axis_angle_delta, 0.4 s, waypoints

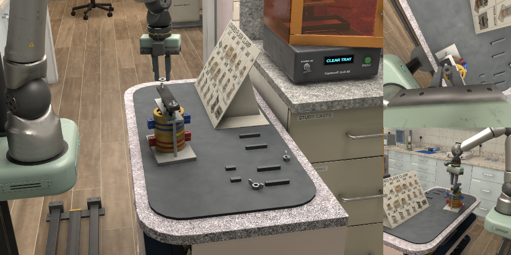R 403 117 216, 1 0 -100, 97 -26 1, 22. Base. Camera 283 -1300 741, 13 89 -44, 99 -15 -3

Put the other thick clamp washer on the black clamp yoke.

position: -0.2 0.3 -0.3; rotation: 0.91 0.33 0.25 0.2; gripper: 1.4
base: 0.0 0.0 0.0
